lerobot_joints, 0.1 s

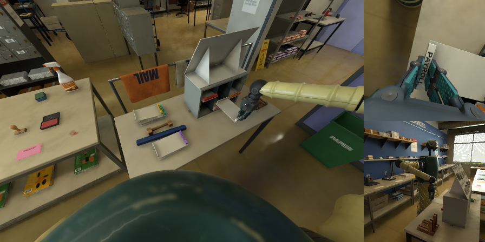R joints 106 54 56 105 -86 -67 -79, 721 -320 132, 0 0 -100, 81 59 0, 13. Torso joints 764. Base. Head 8 51. Camera 125 9 766, 62 9 -78, 14 -99 0
{"j1.pos": 106.3, "j2.pos": 53.7, "j3.pos": 55.7, "j4.pos": 105.2, "j5.pos": -85.9, "j6.pos": -67.4, "j7.pos": -78.6, "grip.pos": 12, "t1.pos": 763.6, "forward.pos": 0.0, "left.pos": 0.0, "turn_left.pos": 0.0, "pan.pos": 7.8, "tilt.pos": 51.4}

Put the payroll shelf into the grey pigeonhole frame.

{"j1.pos": 106.3, "j2.pos": 53.2, "j3.pos": 55.9, "j4.pos": 104.7, "j5.pos": -85.7, "j6.pos": -67.3, "j7.pos": -78.6, "grip.pos": 0, "t1.pos": 763.6, "forward.pos": 0.0, "left.pos": 0.0, "turn_left.pos": 0.0, "pan.pos": 7.9, "tilt.pos": 51.4}
